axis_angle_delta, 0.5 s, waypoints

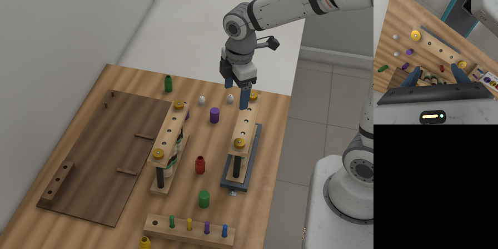R 406 -138 237, -1 1 -100, -60 80 1, 80. Base. Camera 274 777 1082, 19 -66 -72, -96 -27 -1

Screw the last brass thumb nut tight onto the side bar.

done
